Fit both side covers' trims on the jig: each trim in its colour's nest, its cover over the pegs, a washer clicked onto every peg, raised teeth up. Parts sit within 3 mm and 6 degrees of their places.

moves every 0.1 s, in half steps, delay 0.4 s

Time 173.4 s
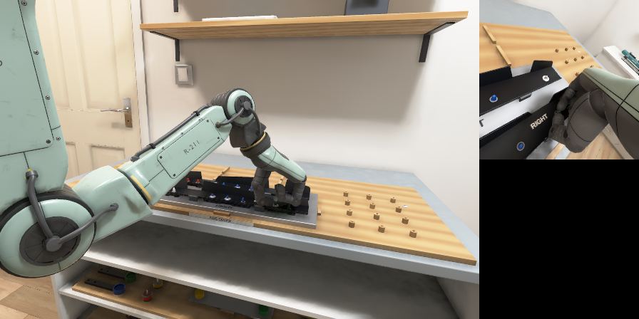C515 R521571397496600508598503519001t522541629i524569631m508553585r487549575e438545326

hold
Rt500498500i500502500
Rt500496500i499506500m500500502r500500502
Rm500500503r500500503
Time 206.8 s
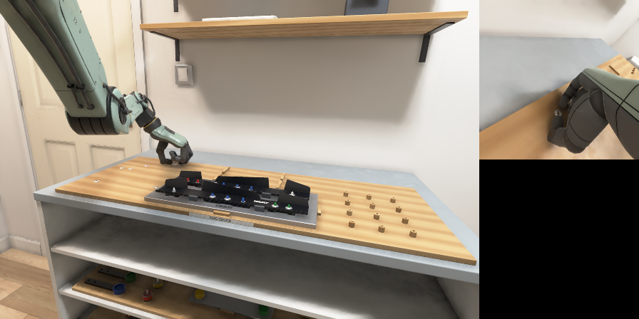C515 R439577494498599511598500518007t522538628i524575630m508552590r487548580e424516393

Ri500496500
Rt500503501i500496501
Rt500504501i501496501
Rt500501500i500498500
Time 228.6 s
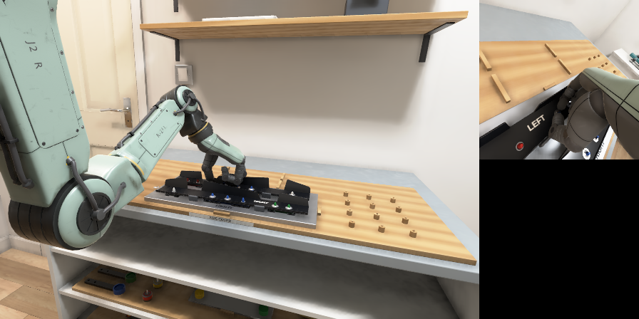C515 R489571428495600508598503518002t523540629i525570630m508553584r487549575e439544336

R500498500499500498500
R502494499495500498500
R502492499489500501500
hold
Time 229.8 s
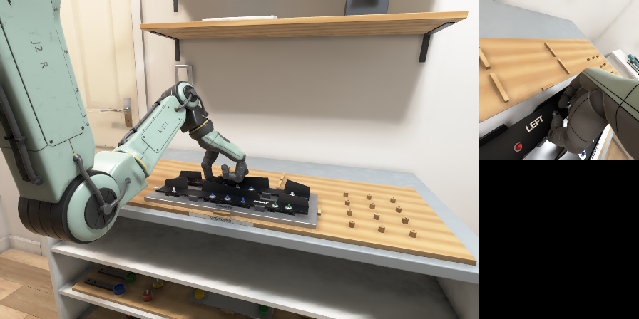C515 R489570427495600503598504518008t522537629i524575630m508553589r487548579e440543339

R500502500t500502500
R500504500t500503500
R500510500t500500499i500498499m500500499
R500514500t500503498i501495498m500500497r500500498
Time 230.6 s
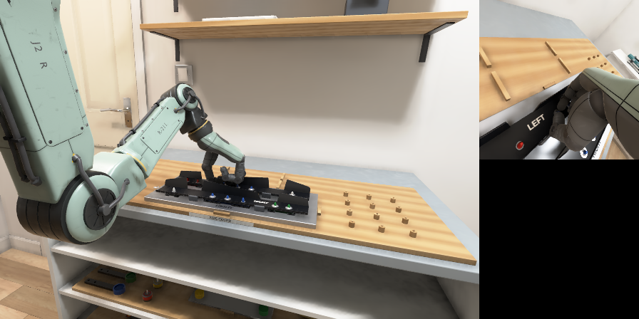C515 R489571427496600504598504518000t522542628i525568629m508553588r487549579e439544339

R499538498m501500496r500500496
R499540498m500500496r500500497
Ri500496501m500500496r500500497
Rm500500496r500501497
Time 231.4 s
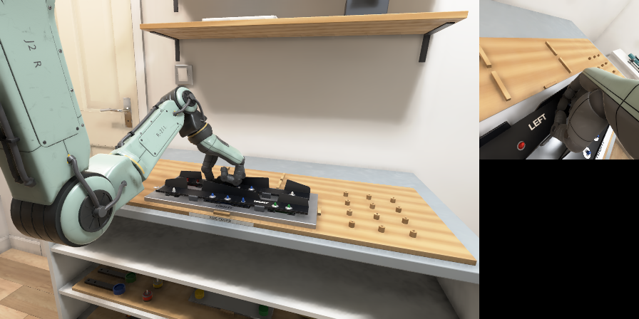C515 R489572428496600505598503518000t522545624i525566626m508553581r487549573e439544338

R499514498t500499500i500500501r500499502
R499502498i500501500
R498492496t500499501
R501480493t500498500i500502500
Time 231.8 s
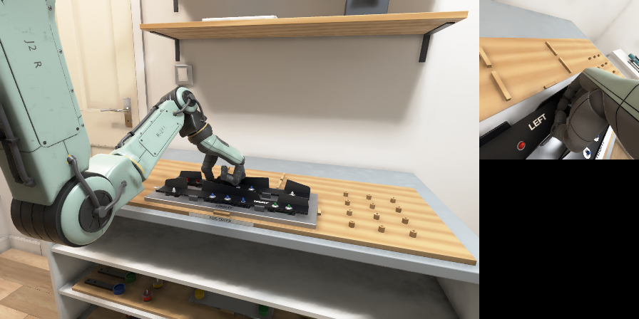C515 R489572427496600505598503518000t522545624i525566626m508553579r487550570e439544338

R501474490t500495502i499506502m500500503r500500503
R502482492t500495503i498507503m500500506r500500505
Rt500495503i498507503m500500507r500500506
Rt501497502i499504502m500499504
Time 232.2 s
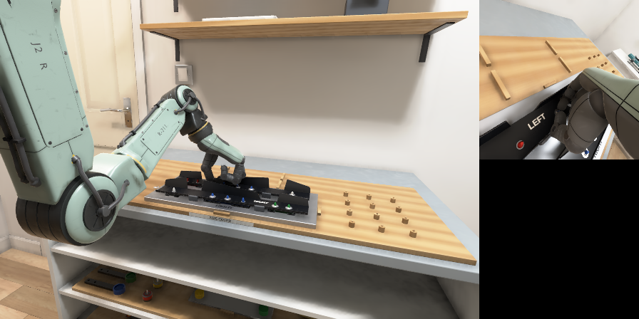C515 R489570427495600503598504518000t522543625i525567626m508553580r487549572e439544339

Rm500500503r500500503
R498498501t501501501i500500501m500500502
R495486503t500504501i500496501
R486474508
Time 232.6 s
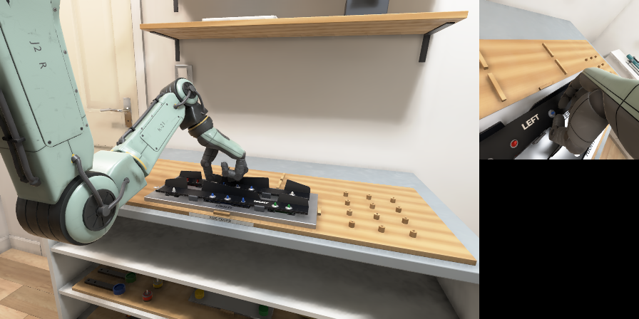C515 R489568426495600503598504518007t522537628i524575630m508552587r487549578e439544339

R455480522500498500500t500504500i501495500
R425492538502496499500t500503500i501495500
R411500546502496499500i501495500
R406502549503496501500t500503500i501495500
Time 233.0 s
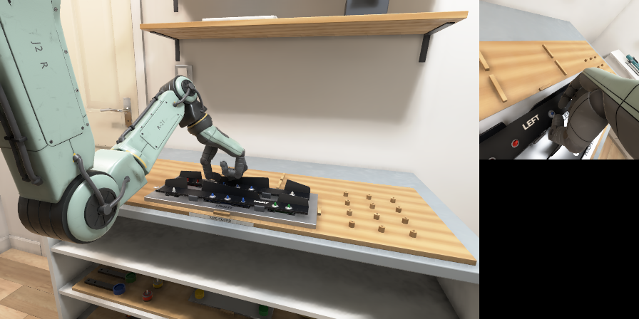C515 R487565426495600503598504518003t522540629i524572631m508552589r487549580e440543340

R404502550503496501500t500503500i500495500
R404500550503494501500t500504500i500496500
R404500550503494501500t500504500
R404500550503496501500t500504500
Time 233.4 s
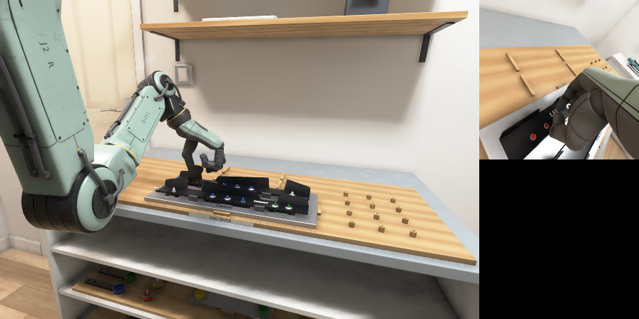C515 R469564436496600505598503521000t522543629i525567631m508552589r487549580e436543345

R406500549503496501500t500500499
R406500549503496501500t500500499i500498499m500500499r500500499
R403500548503494501500t500500499m500500498r500500498
R403500548
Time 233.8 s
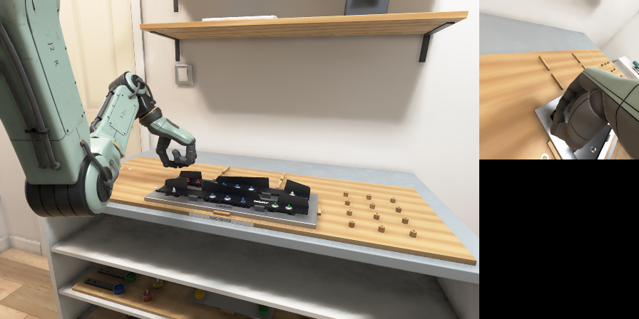C515 R445564448497600507597501524000t522547629i525564631m508552589r487549580e431540353

R406500549504496503500m500500498r500500498
R406502549504494503500
R413510545
R424516539503496501500
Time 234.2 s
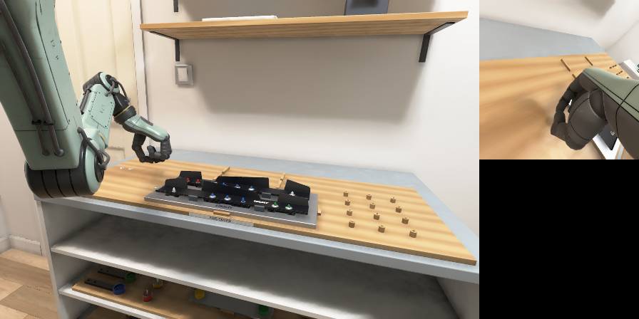C515 R427564458497600508596500527000t522546629i525563631m508552587r487549578e423536363

R445522528
R466522516
R486514508
hold
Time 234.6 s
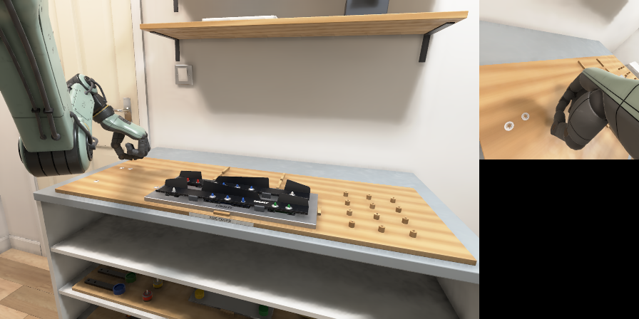C515 R407566468497600509595500530000t522546629i525563631m508552586r487549577e414530373

hold
hold
hold
Rt500498500i500503500
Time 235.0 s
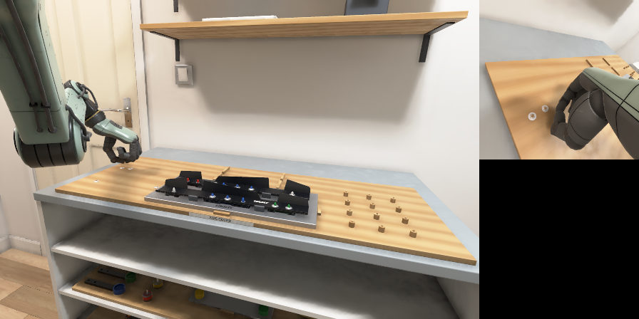C515 R403569470497599510595500530000t522546629i525563631m508552586r487549577e411528374

Rt500492501i499510500m499500502r500500502
Rt500489500i498514499m499500503r500500503
Ri498512500
Ri499507500
Rt500498500
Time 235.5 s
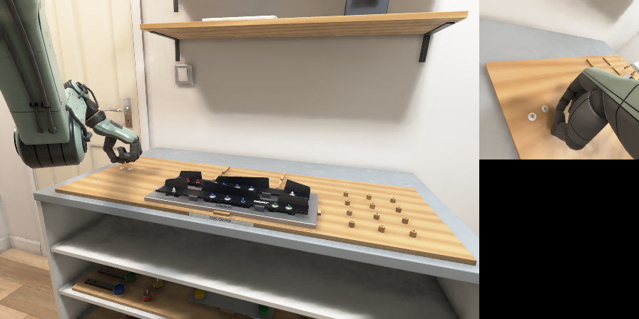C515 R403569470496599510595500530000t522542629i525569631m508552587r487549578e412528374

hold
hold
hold
R501502502
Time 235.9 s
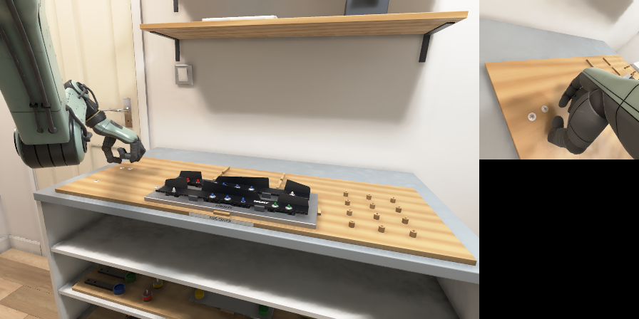C515 R403569470496599510595500530011t522535629i523578631m508552589r487549580e412528374

R503510514502498499500
R505518527
R505526529501500502500
R504530525
R502526512
R500520504
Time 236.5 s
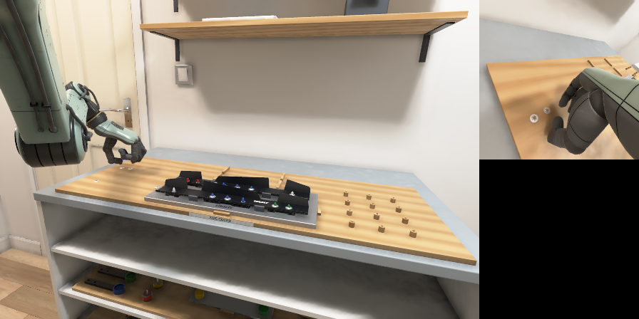C515 R403571473497599511595500531011t522535629i523578631m508552589r487549580e412527376

R500512500
hold
hold
Rt500503500i500497500
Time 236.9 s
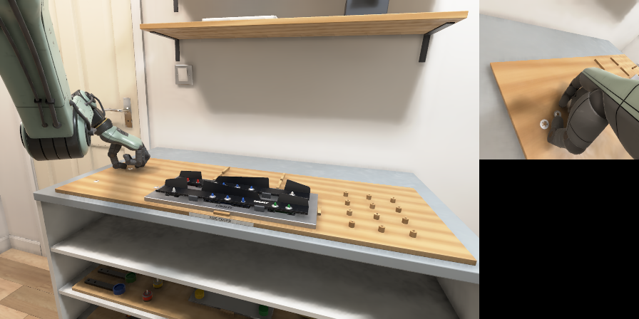C515 R404577477496599511595500531011t522535628i523578630m508552589r487549580e412526378

R500504500t500505500i500496500
hold
Ri500496500
Ri500496501
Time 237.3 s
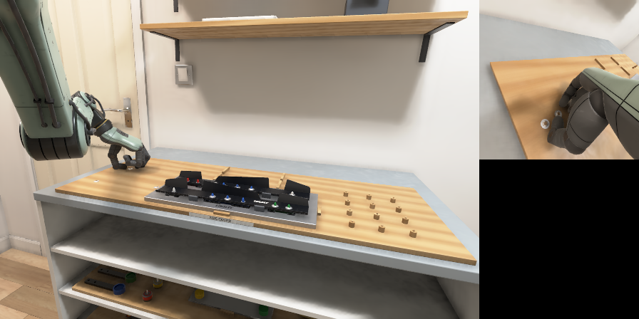C515 R404577477496599511595500531010t522536628i523578630m508552589r487549580e412526378

Ri500496500
Rt500501500i500495500
Rt500502500i501495500
Rt500503500
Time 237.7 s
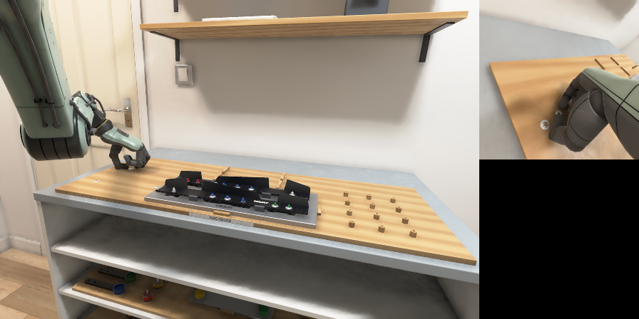C515 R404577477496599511595500531005t522540628i524575630m508552589r487549580e412526378

Ri500495500
Rt500503500i500495500
R496504497t500499500i500499500
R496500497t500500499i500499499m500500499r500500498
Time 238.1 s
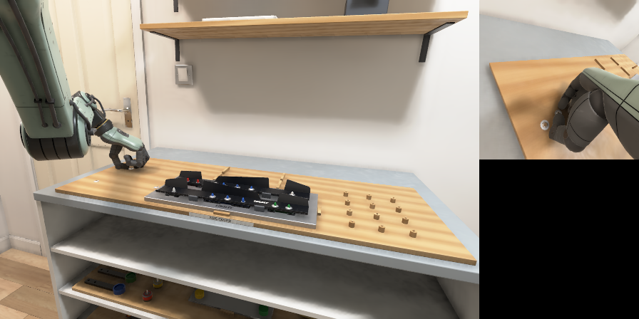C515 R404577477496599511595500531001t522542628i524571631m508552589r487549580e412526378

R498494496m500500497r500500497
R499486498t500502499i500498499r500500497
R500480500m500500497r500500497
R502470499
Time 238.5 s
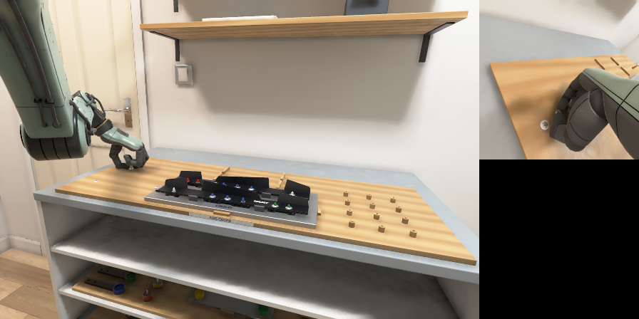C515 R404576477496599511595500531000t522542628i524570631m508552589r487549579e412526378

R507462496m500500498
R529464477500502500500
R555470459
R573482446498504501500
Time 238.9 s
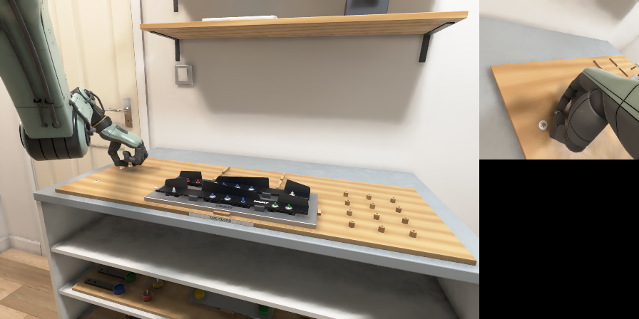C515 R404571477496599511595500531000t522542628i524570631m508552585r487549575e411526378

R582492437498506501500
R585498435497506499500
R584500436497504499500
R584500436497504499500
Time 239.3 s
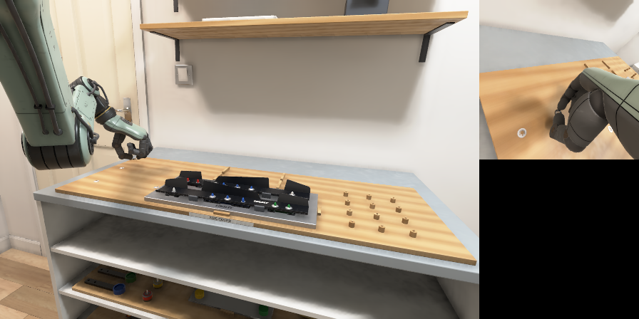C515 R416565467495599511596501529000t522542628i524570631m508552584r487549575e417531372

R585500435497506499500
R586498437497506499500
R586498437499506498500
R584498436499506498500
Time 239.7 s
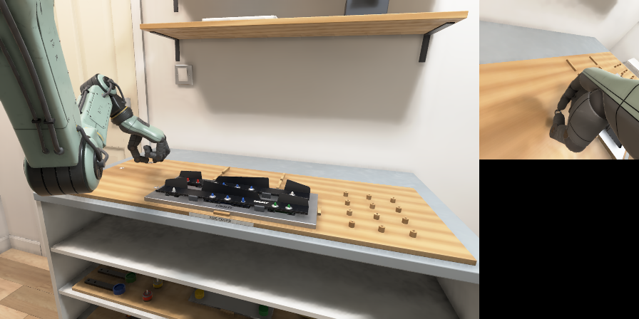C515 R432565455495599510596502526000t522542628i524570631m508552584r487549575e426538359

R582498437498506501500
R578498442
R571498447499504498500
R553498460499504498500
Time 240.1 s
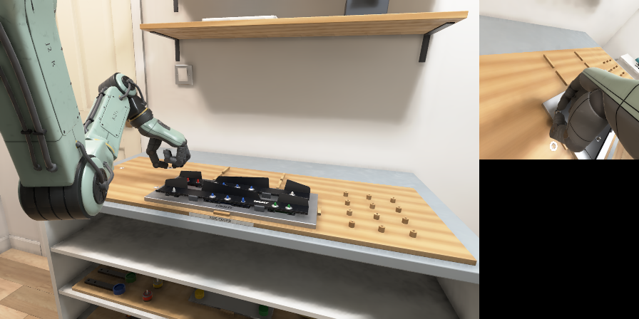C515 R451564441496599510597502522000t522542628i524570631m508552584r487549575e433542346

R535500472497504499500
R518500488
R505500497
hold
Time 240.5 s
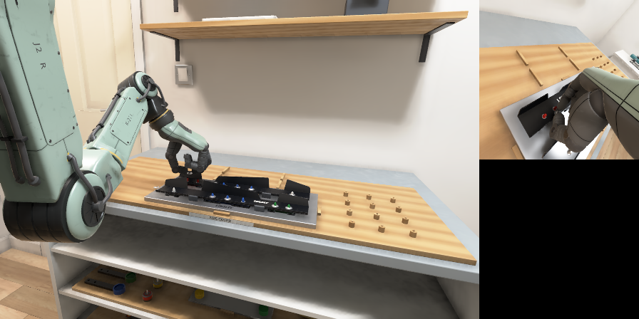C515 R466564429495599509598503520000t522542628i524570631m508552584r487549575e436544337

hold
R501508511
R503516521501500497500
R504520525
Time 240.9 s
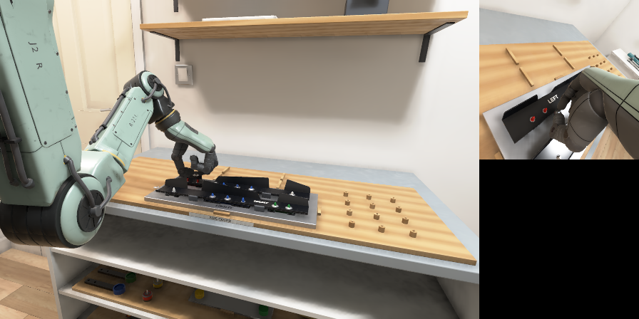C515 R469564428495600508598503518000t522542628i524570631m508552584r487549575e436544336

R504522525
R503518514
R500514504
R500512500
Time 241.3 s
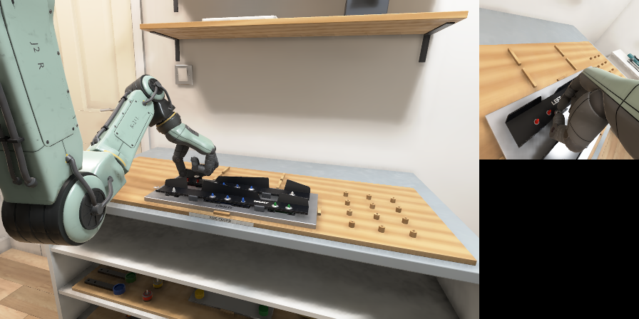C515 R470567432497600508598502518000t522542628i524570631m508552584r487549575e436544338

R500512500
R500508500
hold
hold
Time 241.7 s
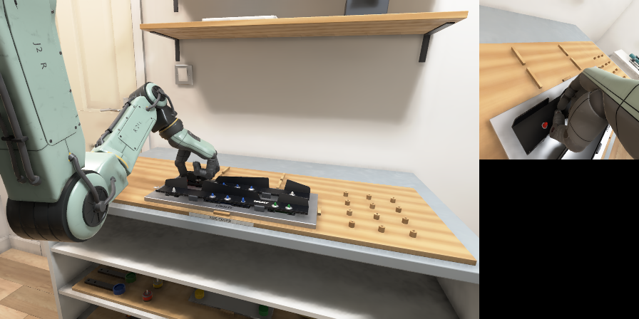C515 R470571433497600509598502518000t522542628i524570631m508552584r487549575e436544338

Rt500501500i500499500
Rt500499500i500499500
Ri500501500
hold
Rt500498500i500502500
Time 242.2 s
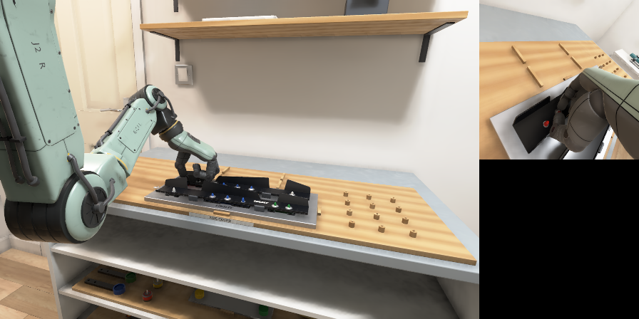C515 R470571433496600509598502518000t522542628i524570630m508552584r487549575e436544338

Ri500502500
Rt500495500i499505500
Rt500494501i499505500
Rt500494501i499505500
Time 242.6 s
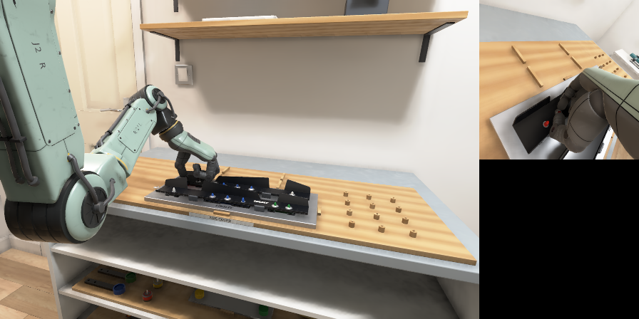C515 R470571433496600509598502518001t522542627i524570630m508552584r487549575e436544338

hold
R500498500496500500500
R502492499489500501500t500497501m500500505r500500505
R503492501489500501500t500502500i500498500m500500504r500500503
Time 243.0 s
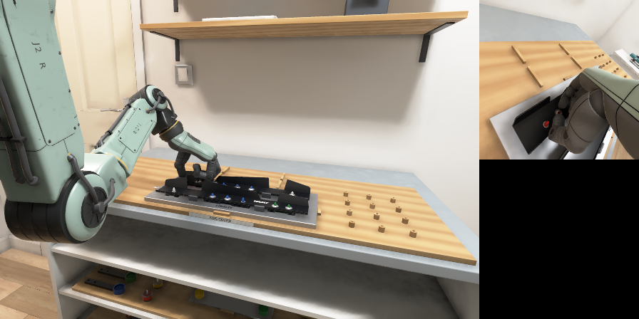C515 R470571433497600509598502518007t522538627i524575630m508552584r487549575e436544338

R501494502t500505499i501495499m500500499r500500499
Rt500507498i501493498
Rt500506498i501494498m500500496r500500496
Rt499497502i499503502m500500503r500500504
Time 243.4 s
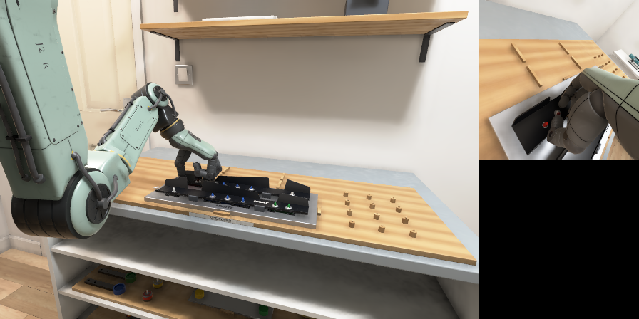C515 R470570433496600503598504518010t523535628i524577630m508552588r487549578e436543342

Rt500497502i500500502m500500506
R497500499t500500502i500498502
R495500498t500504500
Rt500506500i500497500
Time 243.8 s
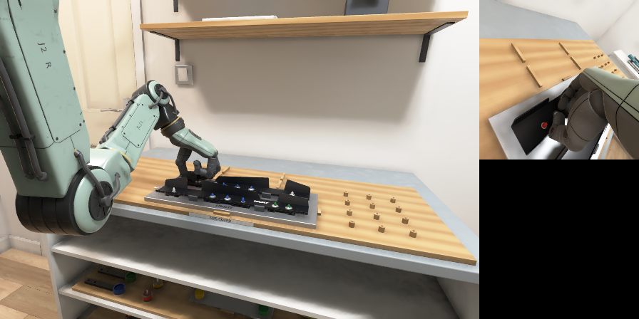C515 R470570433496600503598504518003t522540628i524572630m508552586r487548577e436543342

Rt500503499i500498499m500501499r500500499
R500502500t500499500i500499500m500501500r500499500
R500506500t500498500
R500512500t500501499i500497499m500500499r500500499
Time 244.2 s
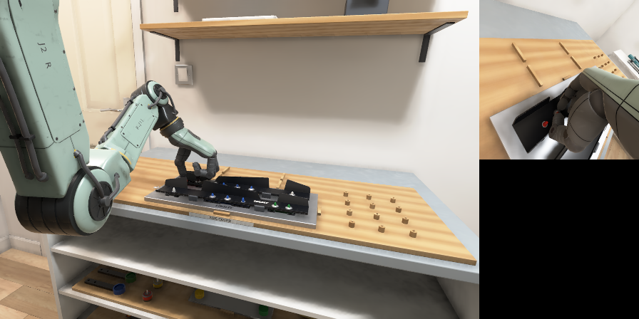C515 R469570433496600503598504518000t522543628i524569631m508552590r487549580e436543342

R500516500t500501500i500499500m500500501r500501500
R500522500m500500501
R499528498t500504499i500498500m500500499r500500499
R499534498t501506498i501495499m500499496r500500496
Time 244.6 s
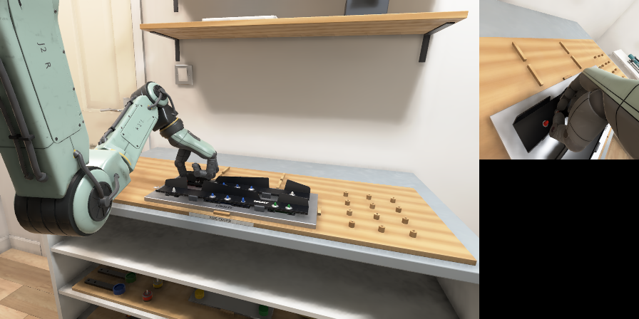C515 R469571433496600503598503518000t522542628i525568630m508553589r487548580e436543342

R499538498t501507498
R499540498m500500496r500500496
Rt501505501m500500496r500500497
R497538499m500500496r500500497
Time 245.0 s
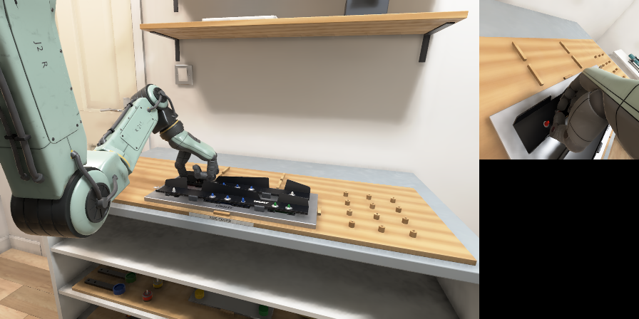C515 R470572433496600504598503518000t522543626i525567628m508552588r487549578e436543341

Rm500500496r500501497
hold
Rm500500496r500501497
hold
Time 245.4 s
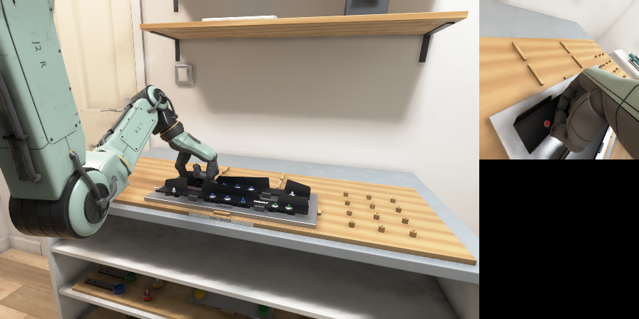C515 R470572433496600505598503518000t522545624i526566626m508552582r487549573e436543341

Rm500501497r500501497
Rm500501498
R497530499t501502501i500498501m500501500r500500499
R497518499t500499500i500499500m500499501r500499502
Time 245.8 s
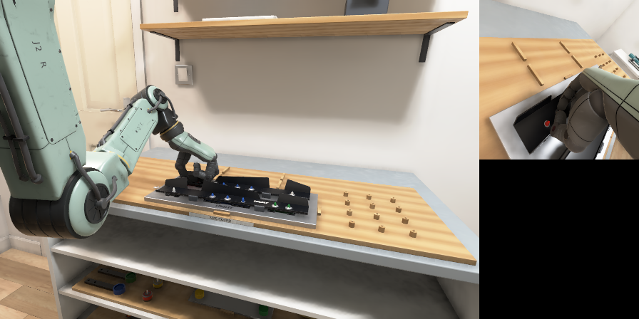C515 R470572433496600505598503518000t522545624i526566626m508552578r487550570e436543341

R497508499i500501500r500499502
R496498497m500499501
R499486494t500498501i500502501
R501474490t500498500i500502500
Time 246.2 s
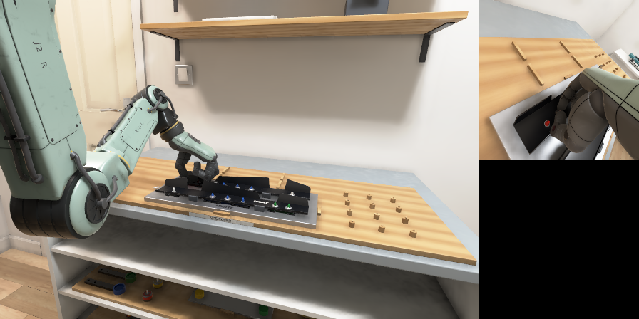C515 R470572433496600504598503518000t522544624i526566626m508552578r487550569e436543341

R502478492t500497501i499505501m500500502r500500501
R503490496t500496502i498506502m500500506r500499505
Rt500496503i498506503m500500507r500499507
R500500500t501496503i499504503m500500508r500499507
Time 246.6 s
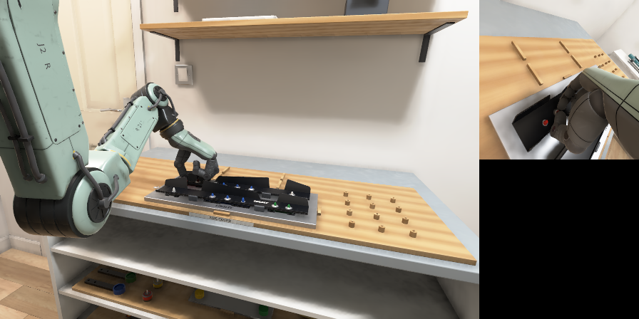C515 R469569432496600503598504518000t522543624i526568626m508552578r487550570e436543341

Rt501498502m500501506r500500505
R497492499t500503501i500498501r500500503
R493476499t500504501i500496501
R470476503502496499500t500505500i501495500
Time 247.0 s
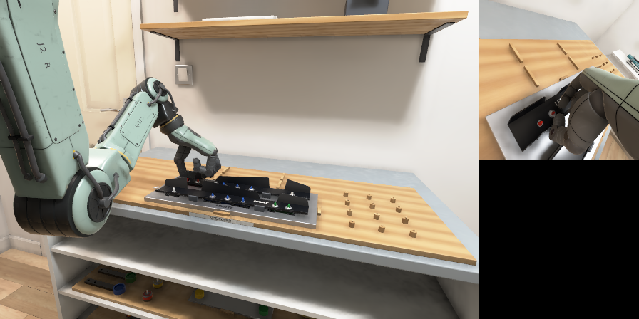C515 R470568431496600503598504518006t522538627i524575629m508552586r487548577e436543341

R438490507503490501500i501495500
R413498507503488501500t500502500i501495500
R402500508502486499500t500502500i500495500
R399502507503486501500t500503500i500495500
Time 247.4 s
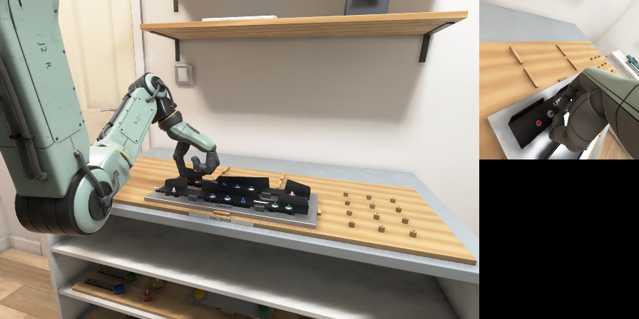C515 R465564432496600504598503520001t522542628i524571631m508553589r487548580e436543342

R399502507503486501500t500503500i500495500
R400500509503484501500t500504500
R398500510504484503500t500504500
R397500508504486503500t500504500
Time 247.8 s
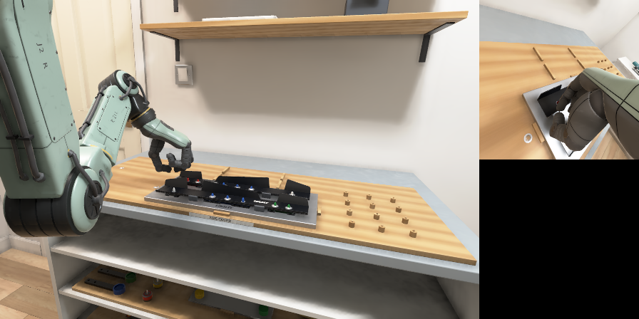C515 R444564433496600505595502530000t522545628i525565631m508553589r487548580e432543341

R399500507503486501500t500500499i500498499
R400500509501484502500t500500499m500500499r500500499
R398500510502484504500m500500498r500500498
R405506509504486503500m500500498r500500497
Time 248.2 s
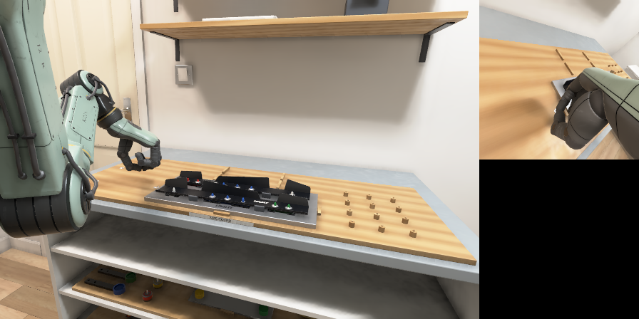C515 R424564435496600507592501540000t522548629i525563631m508553589r487548580e428543342

R413514508504488503500m500500498
R435522506502490504500
R459524504501494502500
R479518503501496502500
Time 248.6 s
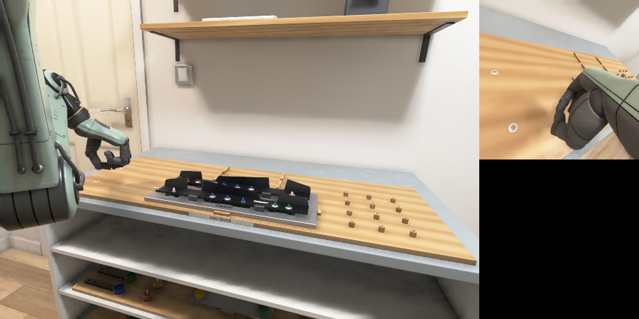C515 R400565437495599509586500551000t522547628i525563631m508553587r487549577e421542345

R493508499
hold
hold
hold
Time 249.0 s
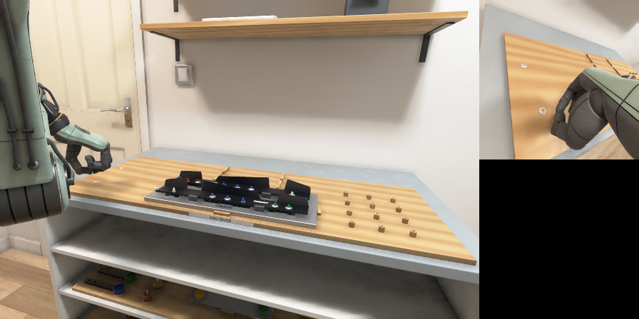C515 R391568438494599510584500554000t522547628i525563631m508553586r487548577e418541346

Rt500499500i500501499
Rt500495500i499507499m500500501r500500501
Rt500489502i498513500m500500502r500500503
Rt500489501i498514500m500500503
Rt500493500
Rt500497499
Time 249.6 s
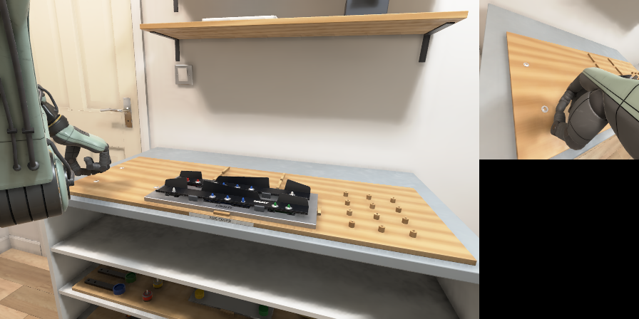C515 R391569438493599510584500554000t522546628i525563631m508553586r487548577e419541346

hold
hold
hold
hold
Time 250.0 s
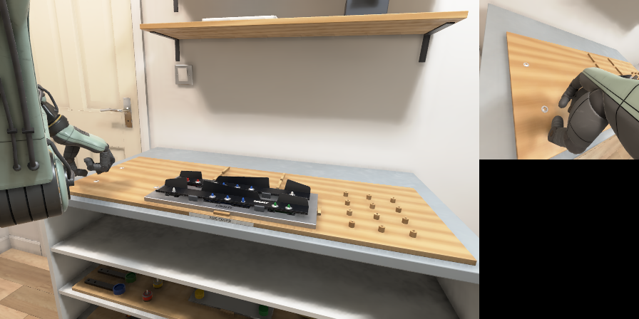C515 R391569438493599510584500554012t522535629i523578630m508553589r487548579e419541346

R499506510
R499516523
R497524529
R497530529
R497528520500500500500
R499524507
